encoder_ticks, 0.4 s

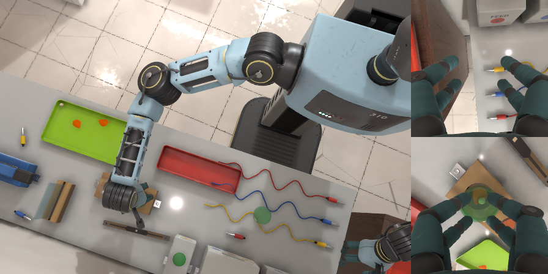R joints 29 59 -26 81 63 -91 50, 470 -463 82, 0 0 -100, 71 -71 0, 19, tips 19 -18 131, 19 18 131, -19 18 131, -19 -18 131. L joints 25 50 -36 130 -138 94 -43, 439 198 146, 37 -4 -93, -9 -100 0, 53, tips 18 35 131, 19 -34 131, -19 -34 131, -19 35 131. Torso joints 741. Base. Camera 424 -268 1136, -19 -5 -98, -32 95 1
2373,2724,1747,2971,2764,1009,2619,19,19,-18,131,19,18,131,-19,18,131,-19,-18,131,2330,2619,1636,3528,478,3115,1561,53,18,35,131,19,-34,131,-19,-34,131,-19,35,131,741,0,0,2048

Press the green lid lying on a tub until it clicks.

2378,2708,1737,2944,2752,1021,2608,21,19,-18,131,19,18,132,-19,19,131,-19,-18,131,2335,2613,1633,3522,477,3117,1559,53,18,35,131,19,-35,131,-19,-34,131,-19,35,131,741,0,0,2048
